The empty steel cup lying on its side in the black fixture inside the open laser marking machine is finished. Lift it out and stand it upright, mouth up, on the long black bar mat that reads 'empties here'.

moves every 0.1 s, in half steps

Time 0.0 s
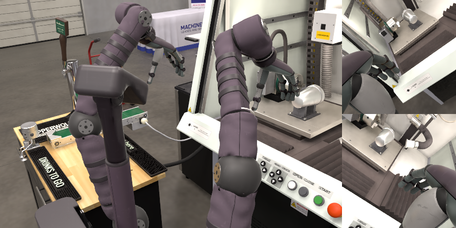C524 R568596478500600500583500556114t515476637i521609641m504609641r487610636l472611618e528601394 L489587525500600500417500444115t515524637i521391641m504391640r487390636l472389618e429602467

R500498497 L500498497
R500494497 L500494497
R500484497e500484500 L500484497e500484500
R500468497e500468497 L500468497e498468499
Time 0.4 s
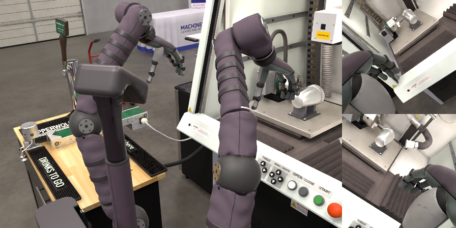C524 R568594478500600500583500556114t515476637i521609641m504609641r487610636l472611618e528601395 L489586525500600500417500444115t515524637i521391641m504391640r487390636l472389618e430602468

R501450496e500452500 L500450497e500452500
R501436496e499450512 L500436497e508446506
R500434497e498450513 L501432496e510444507
R500438497e499448509 L501438496e505444503
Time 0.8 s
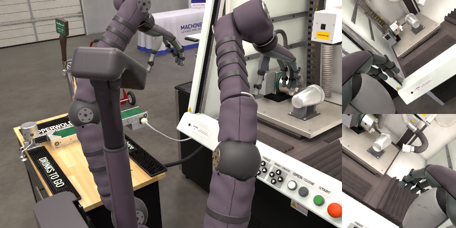C524 R568584478500600500583500556114t515476637i521609641m504609641r487610636l472611618e528593396 L489576525500600500417500444115t515524637i521391641m504391640r487390636l472389618e431593468

R500442497e499446504 L500440497e503446502
R500444497e500446500 L500444497e500446500
R500444497e500446500 L500442497e500446500
R500444497e500446500 L501444496e498446499
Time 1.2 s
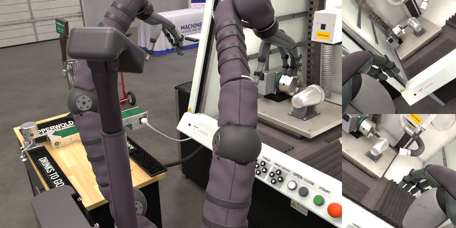C524 R568575478500600500583500556114t515476637i521609641m504609641r487610636l472611618e528584397 L489567525500600500417500444115t515524637i521391641m504391640r487390636l472389618e431584468

R501444496e500444497 L499444494e498446499
R501446496e501444496 L501446496e497446498
R500452497e502442487 L500452497e492446494
R500466497e503448482 L500464497e489456492
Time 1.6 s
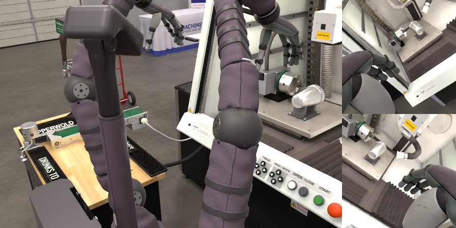C524 R568567478500600500583500556114t515476637i521609641m504609641r487610636l472611618e528575396 L490558525500600500417500444115t515524637i521391641m504391640r487390636l472389618e431575468

hold
hold
hold
hold
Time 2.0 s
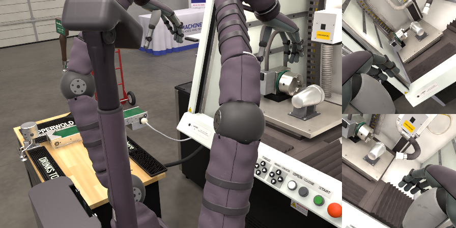C524 R568565478500600500583500556114t515476637i521609641m504609641r487610636l472611618e528571394 L489557525500600500417500444115t515524637i521391641m504391640r487390636l472389618e429572467

R502502504501496496500t500504502i500495500m500495500r500495500l500496502
R504508512499492492500
R509518526498486486500i500495500m500495500r500495500
R511528540497480481500t500504501i500499500m500499500r500496500l500497501
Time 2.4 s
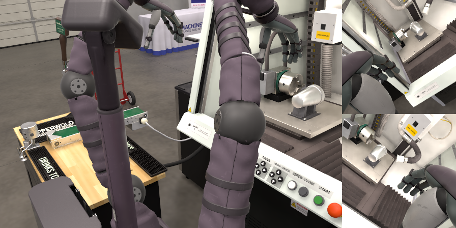C524 R570567481505600499580497560109t515480639i521604641m504604640r488604636l472607620e529571394 L489557525500600500417500444115t515524637i521391641m504391640r487390636l472389618e429572467

R515538552496474475500t500509502i500497500m500499500
R518546559496470471500t500502501i500499500
R520550563496466468500t500505501i500496500m500498500
R519554564494466467500t500497499i500499500m500498500
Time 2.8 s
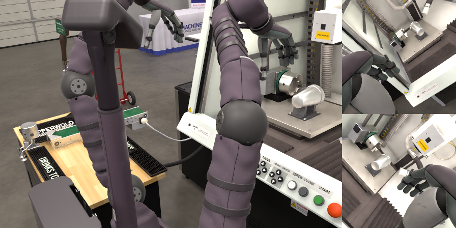C524 R573574490520598498569488571103t515484640i521601641m504603640r488602636l472605621e529571392 L489557525500600500417500444115t515524637i521391641m504391640r487390636l472389618e430572467

R520556565494466467500
R520556565494466467500i500501500
R521558564496466468500
R520558563496466468500
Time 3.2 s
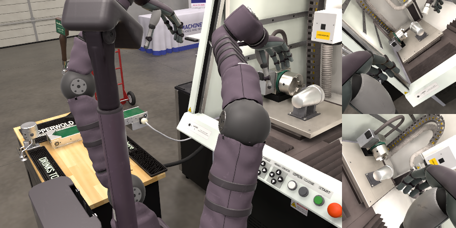C524 R578584503540592500548479585104t515483640i521601641m504602641r488602636l472605621e531571393 L489557525500600500417500444115t515524637i521391641m504391640r487390636l472389618e430572467

R521558561496466468500
R523558562494466467500
R524560560494464467500
R524560560494464467500
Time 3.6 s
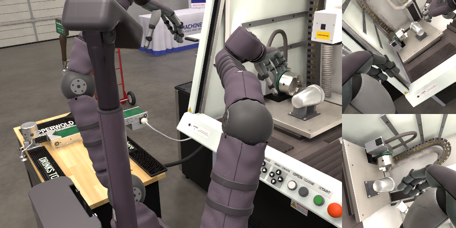C524 R583594514557582507526475593104t515482639i521601641m504602641r488602636l472605621e533572394 L489557525500600500417500444115t515524637i521391641m504391640r487390636l472389618e430572467

R527560560494464467500
R528558558496466468500
R529558559496466468500
R530558558496466468500
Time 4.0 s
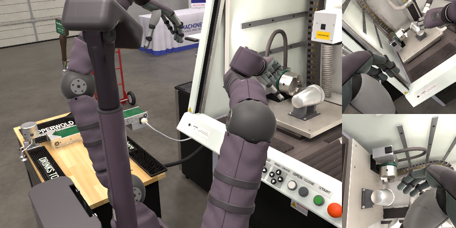C524 R588603525569571516502476597104t515482639i521601641m504602641r488602636l472605621e535574397 L489557525500600500417500444115t515524637i521391641m504391640r487390636l472389618e430572467

R534558556494466467500
R536560554494466467500
R537556555494464467500
R540556555494464467500
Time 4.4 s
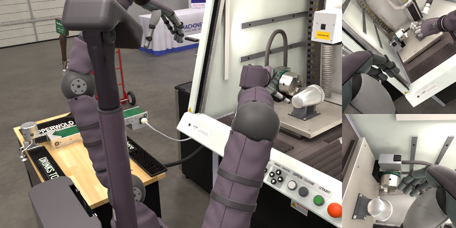C524 R594611534576559527482480596104t515482639i521601641m504602641r488602636l472605621e539577403 L489557525500600500417500444115t515524637i521391641m504391640r487390636l472389618e430572467

R544556552494464467500
R547554552496466468500
R550550547495466469500
R551542543495468472500
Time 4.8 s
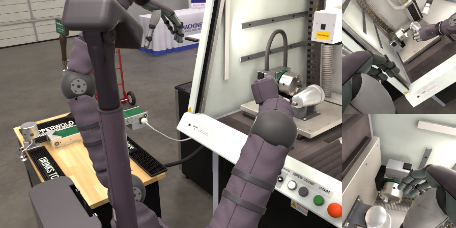C524 R602621545580544542458491590104t515482639i521601641m504602641r488602636l472605621e550584408 L490557525500600500417500444115t515524637i521391641m504391640r487390636l472389618e429572467

R549532534496472475500
R544522528498478479500
R535514520500484483500
R527508514501488488500
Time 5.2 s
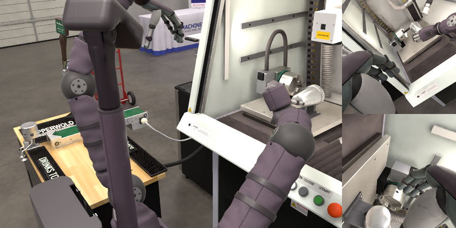C524 R609625551579535551446499584104t515482639i521601641m504602641r488602636l472605621e562594411 L489557525500600500417500444115t515524637i521391641m504391640r487390636l472389618e429572467

R515504506500492493500
hold
hold
hold
hold
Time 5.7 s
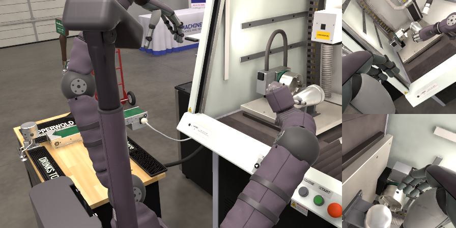C524 R610625552578534553444500583104t515482639i521601641m504602641r488602636l472605621e565597411 L489557525500600500417500444115t515524637i521391641m504391640r487390636l472389618e429572467

hold
hold
R499496494
R500494493
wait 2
R500498497
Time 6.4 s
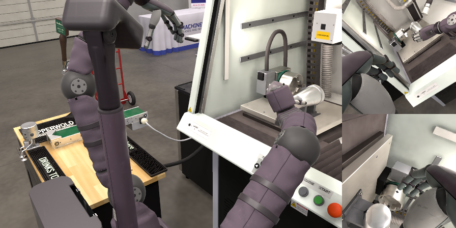C524 R610625551578534553444500583104t515482639i521601641m504602641r488602636l472605621e565597411 L489557525500600500417500444115t515524637i521391641m504391640r487390636l472389618e429572467

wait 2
R511502508t500506500i500495500m500495500r500495500l500495500
R526506518
R542512531t500506500i500495500m500495500r500495500l500496499
R551518538t500505500i500495500m500495500r500495500l500496499
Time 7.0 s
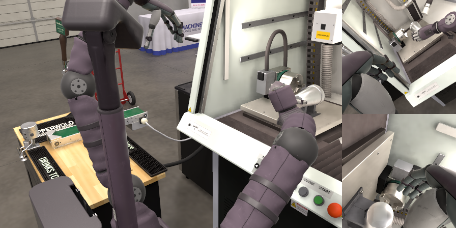C524 R613626554578534553444500583094t515488640i521597641m504597640r488597636l472599621e565600414 L489557525500600500417500444115t515524637i521391641m504391640r487390636l472389618e429572467

R557520540t500505500i500495500m500495500r500495500l500495500
R557520537t500505500i500495500m500495500r500495500l500494500
R547516530t499504500i500495500m500495500r500495500l500494500e492544553
R537512524t500505500i500495500m500495500r500495500l500495500
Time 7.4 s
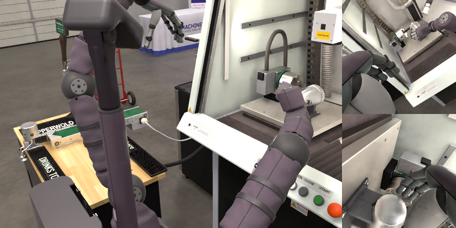C524 R622629560578534552444500583081t515495640i521590641m504591641r488591636l472592621e565608424 L490557525500600500417500444115t515524637i521391641m504391640r487390636l472389618e429572467

R524508514t500505500i500495500m500495500r500495500l500494500
R514502508t500505500i500495500m500495500r500495500l500494500
R508500503t500504500i500495500m500495500r500495500l500495500
R504500501t500499500i500495500m500495500r500495500l500494500
